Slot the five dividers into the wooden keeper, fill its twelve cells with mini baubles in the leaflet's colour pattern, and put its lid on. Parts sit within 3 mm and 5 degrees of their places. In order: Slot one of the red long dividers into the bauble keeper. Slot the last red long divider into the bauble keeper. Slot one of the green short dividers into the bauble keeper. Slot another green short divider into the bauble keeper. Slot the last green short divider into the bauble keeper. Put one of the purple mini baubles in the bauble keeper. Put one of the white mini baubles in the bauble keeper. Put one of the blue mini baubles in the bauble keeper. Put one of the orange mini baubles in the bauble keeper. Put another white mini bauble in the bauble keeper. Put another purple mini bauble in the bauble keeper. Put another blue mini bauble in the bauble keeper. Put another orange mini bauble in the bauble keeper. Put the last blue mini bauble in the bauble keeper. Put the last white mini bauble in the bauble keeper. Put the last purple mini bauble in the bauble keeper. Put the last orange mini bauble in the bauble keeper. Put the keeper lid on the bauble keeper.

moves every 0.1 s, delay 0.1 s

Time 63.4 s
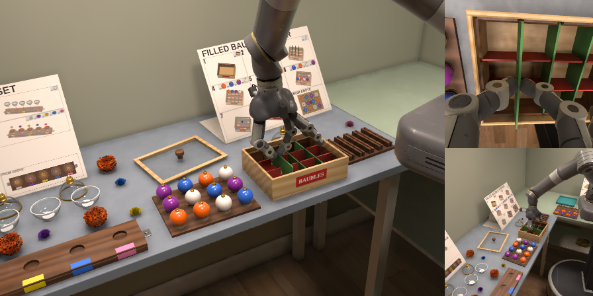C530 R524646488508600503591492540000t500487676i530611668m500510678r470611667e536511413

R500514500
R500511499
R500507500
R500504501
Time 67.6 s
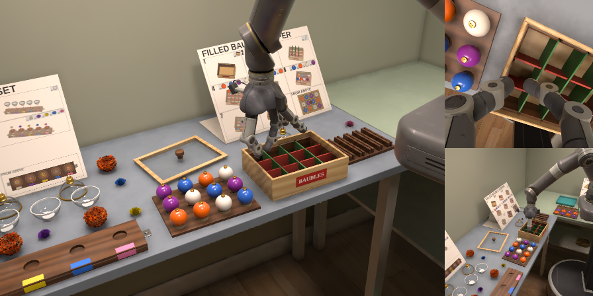C530 R516640485500600500572500569013t500481677i530624657m500517679r470623659e541503418

Rt500437501m500560500
Rt500445495m500555494
Rt500464493r500503497
Rt500480494
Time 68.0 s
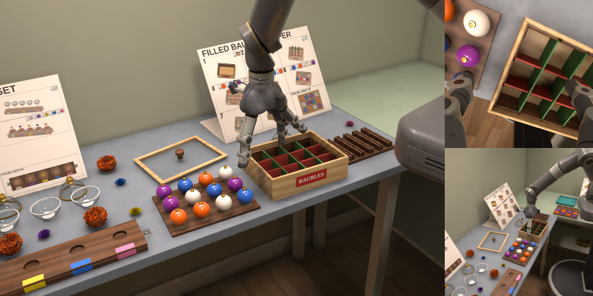C530 R516640485500600500572500569136t500421681i530624657m500581681r470623659e541503418

Rt500489496
hold
R499500499t500506499m500492500r500502498
R496500499t500511499m500489499
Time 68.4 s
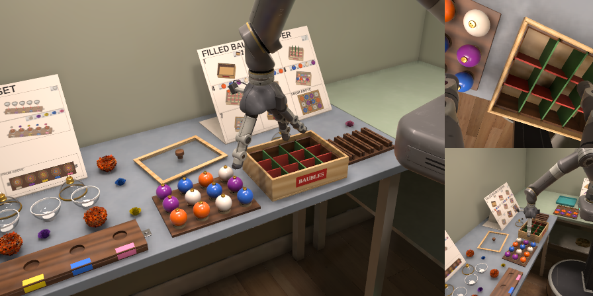C530 R516640485500600500572500569152t500408676i530624657m500590678r470622659e541503418

R491500498500499500500m500489499
R485500496500498500500t500509499m500490499
R479500495500497500500t500508500m500488500
R475500494500496500500t500508500m500488500
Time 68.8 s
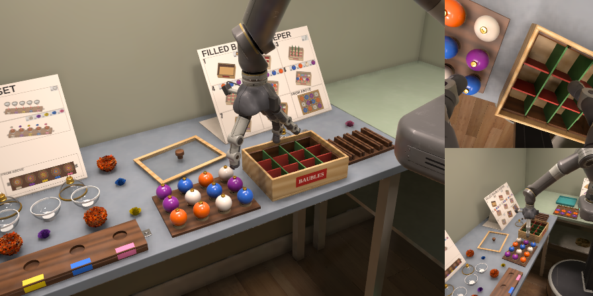C530 R510640484500600500571500570131t500421676i530624657m500575678r470621660e540504417

R471500493500496500500t500507500m500488500
R470500493500496500500t500507499m500488500
R470501493500496500500t500507499m500488500
R470501492500497501500t500508499m500488500
